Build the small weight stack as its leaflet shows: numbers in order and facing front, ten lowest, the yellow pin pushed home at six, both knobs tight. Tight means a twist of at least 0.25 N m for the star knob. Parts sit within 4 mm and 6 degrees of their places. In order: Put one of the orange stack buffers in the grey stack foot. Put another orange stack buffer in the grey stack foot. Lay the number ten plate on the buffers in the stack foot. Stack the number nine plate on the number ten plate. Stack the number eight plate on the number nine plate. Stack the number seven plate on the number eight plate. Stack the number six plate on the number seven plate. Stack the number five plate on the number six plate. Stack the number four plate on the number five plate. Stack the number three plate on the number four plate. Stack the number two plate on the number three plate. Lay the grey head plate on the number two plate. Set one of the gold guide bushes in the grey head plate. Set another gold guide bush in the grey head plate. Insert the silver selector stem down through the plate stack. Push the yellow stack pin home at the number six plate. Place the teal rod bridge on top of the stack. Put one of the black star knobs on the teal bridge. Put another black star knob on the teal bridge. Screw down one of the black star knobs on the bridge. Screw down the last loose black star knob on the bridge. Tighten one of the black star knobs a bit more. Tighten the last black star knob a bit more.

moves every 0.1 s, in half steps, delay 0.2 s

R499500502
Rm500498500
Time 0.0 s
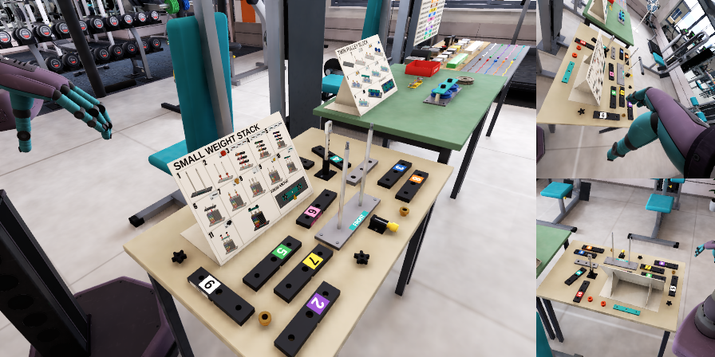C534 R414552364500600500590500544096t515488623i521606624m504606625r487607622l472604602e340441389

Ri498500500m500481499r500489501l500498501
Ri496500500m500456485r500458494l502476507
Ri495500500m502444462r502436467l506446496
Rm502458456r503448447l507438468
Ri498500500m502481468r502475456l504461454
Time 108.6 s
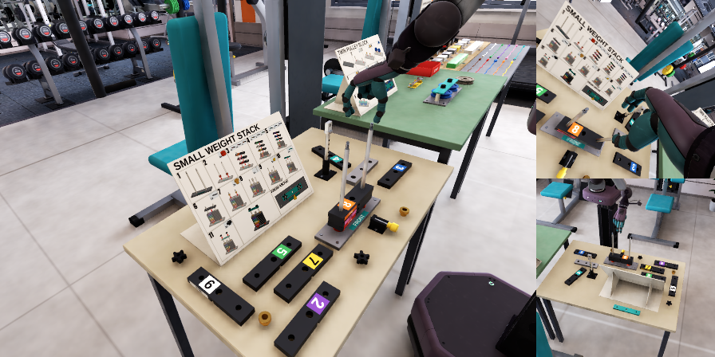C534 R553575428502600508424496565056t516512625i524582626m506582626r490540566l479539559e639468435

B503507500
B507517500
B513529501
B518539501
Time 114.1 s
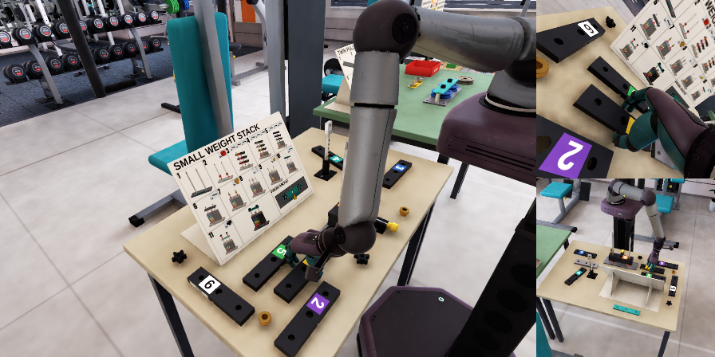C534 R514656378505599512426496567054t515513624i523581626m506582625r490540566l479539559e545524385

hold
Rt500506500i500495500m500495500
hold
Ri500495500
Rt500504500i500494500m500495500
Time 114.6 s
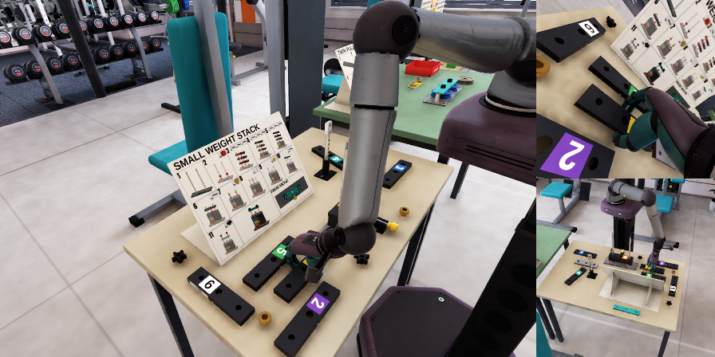C534 R514657378505599512426496567047t515516624i523578626m506578625r490540566l479539559e545524385

Rt500504500i500498500
Rt500506499i500496499m500498499
Rt501522495i499489497m500491497r500500498l500500498
Rt503536488i498481495m500484494r500500497
Rt504540485i498478494m499481493l501500497
R502494501t504540484i498477494m499479493r500500497
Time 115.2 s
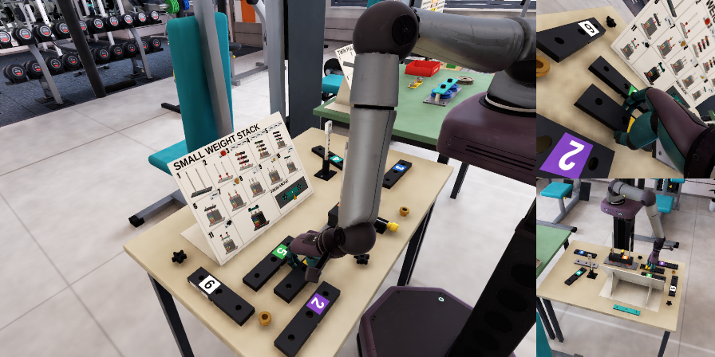C534 R514657378506599511426496567041t515520624i524575625m506576625r490540564l478540558e545524385

R502488501t504540485r500500497l501501498
R502478501l501501498
R502466501r500500497l500500498
R500454500l500500498
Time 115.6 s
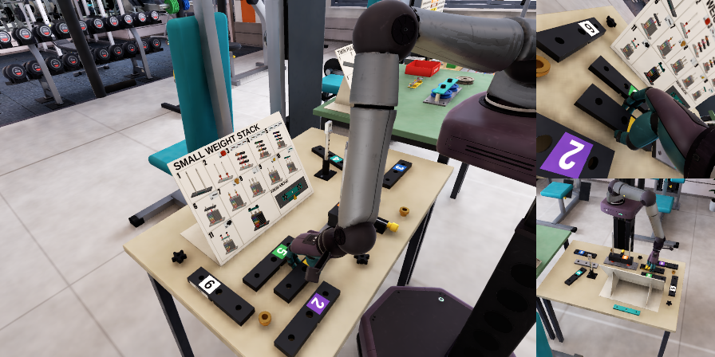C534 R514656378506599511426497567040t515520624i524575625m506575625r490540561l479540555e545523385

R500452500
R502454501t504541484r500501498l500501498
R500466500
R502478501
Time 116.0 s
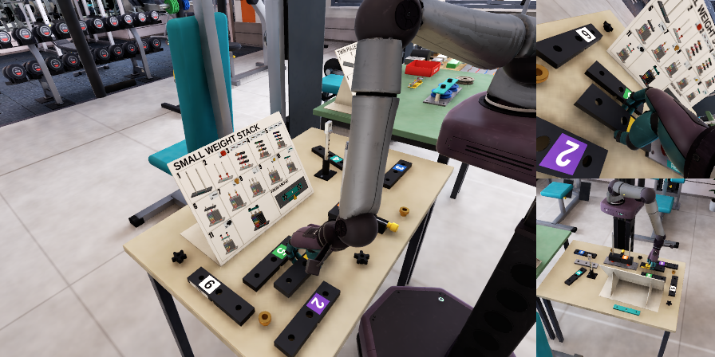C534 R514650378505599511426496567040t516520624i524574625m506575625r490540559l479540553e546517386

R502488501r500501499l500501499
hold
hold
R504486501500496500500r499501499
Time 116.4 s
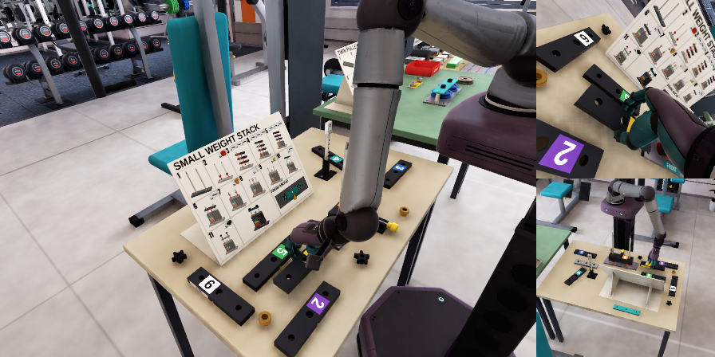C534 R514648378506599511426496567040t516520624i524575625m506575625r490542557l478542551e547516387

R505478504500488500500
R510462509500474500500
R513448514500462500500
R518434518500450500500
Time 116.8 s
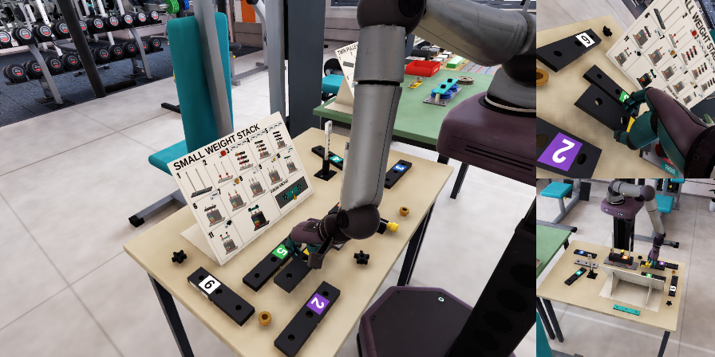C534 R514646379505599512422497562040t516520624i524575625m506575625r490542556l478542551e547513388

R519426520500442500500
R523422523500438500500
R523420523500436500500
R524420524498436499500
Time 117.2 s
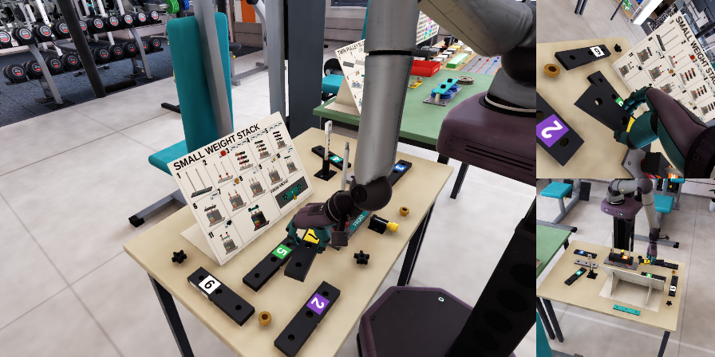C534 R517635382501599513406496534040t516520624i524574625m506574625r490542556l478542551e551500392

R523420523500436500500
R524420524500434500500
R523420523500434500500
R523418523498434499500
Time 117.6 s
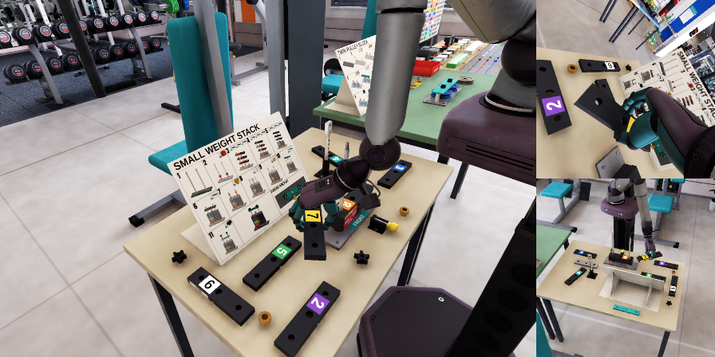C534 R520623386496599512400497497040t516520624i524574625m506575625r490542556l478542551e558487404

R523418523498436499500
R523418523499436502500
R523420523499434502500
R523420523500434500500
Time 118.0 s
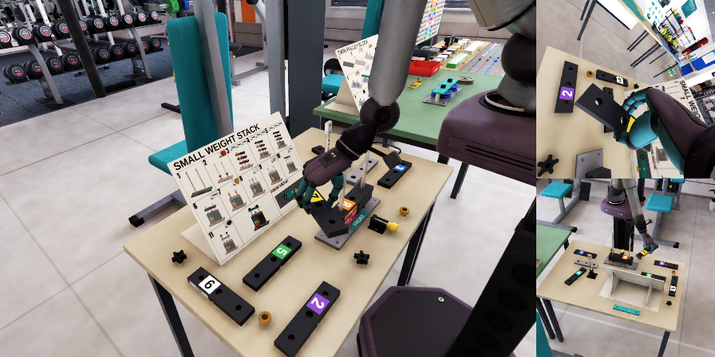C534 R523610390492599510408497460040t516520624i524574625m506574625r490542556l478542551e569476421

R522420525498434499500
R520422524500438500500
R516424525499440502500
R514422525499440502500
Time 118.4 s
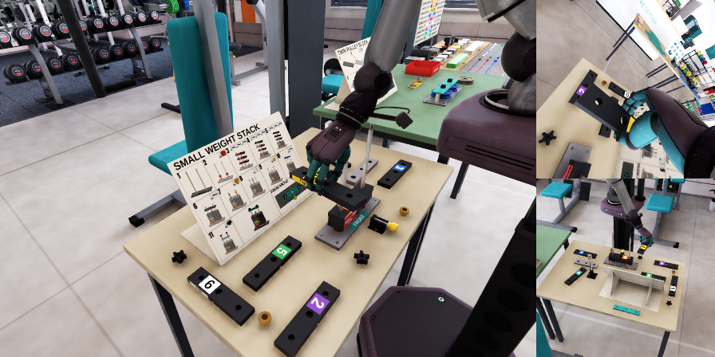C534 R527598393490599506430497428040t516520624i524574625m506574625r490542556l478542551e585473445

R514418525498440501500e589614669
R515416527498438501500e576622642
R516416530498436501500e557616608
R522426533498434501500e540604580
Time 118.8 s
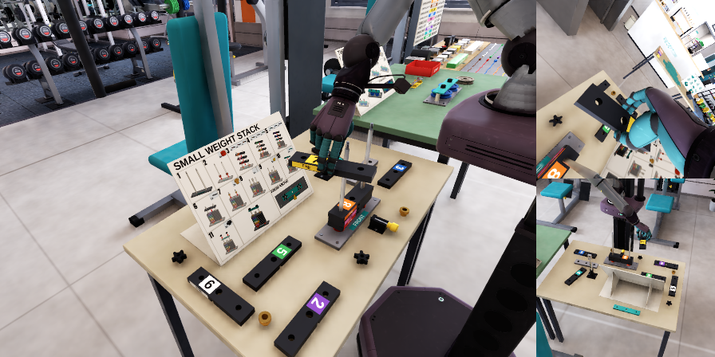C534 R530587397488599503460498409040t516520624i524574625m506574625r490542556l478542551e600488472

R529440537496434501500e527590558
R537458546496434499500
R543472552496434499500
R548482557496434499500
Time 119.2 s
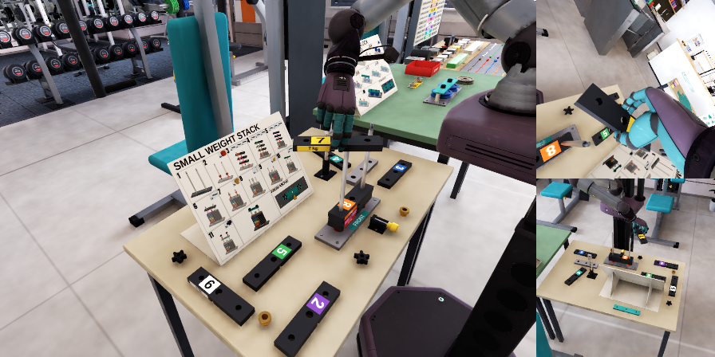C534 R534577404487599498497498400040t516520624i524574625m506574625r490542556l478542551e606504484

R550488558496434499500
R549490560498434499500
R549490560498434499500
R549490560498436499500
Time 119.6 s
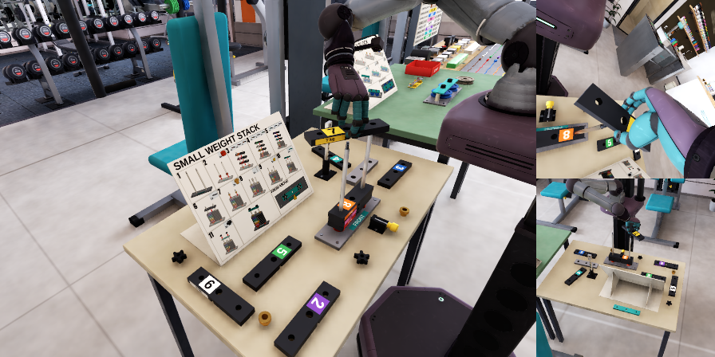C534 R541577413489599494530497405040t516520624i524574625m506574625r490542556l478542551e608511488

R548490557499436498500
R544494550499444498500
R536496541501452498500
R525500528498466499500
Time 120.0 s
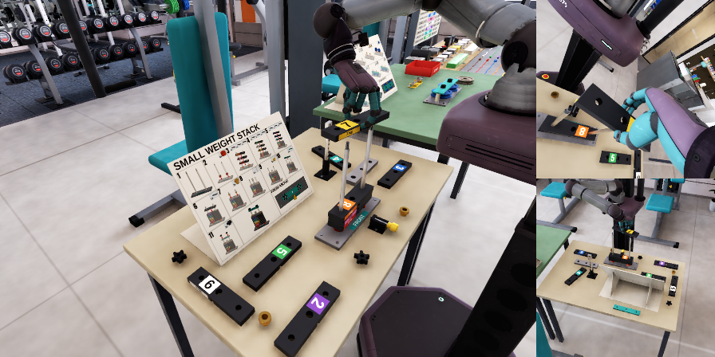C534 R550576424492599490566498425040t516520624i524574625m506574625r490542556l478542551e610516489

R516502515498478499500
R509500505
hold
R504494499t502541484r500501499
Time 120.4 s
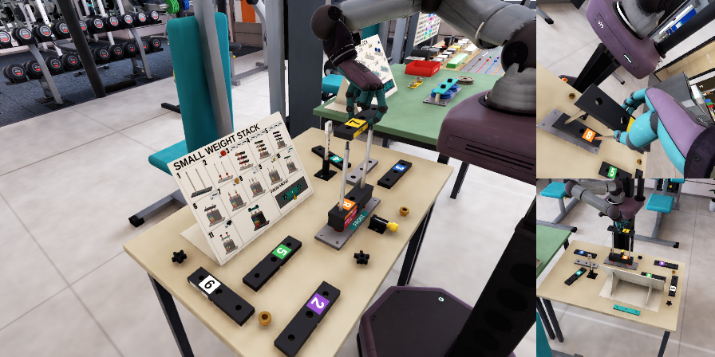C534 R553578428494599488577497436040t516520624i524574625m506574625r490542556l478542551e609517490

hold
hold
hold
hold
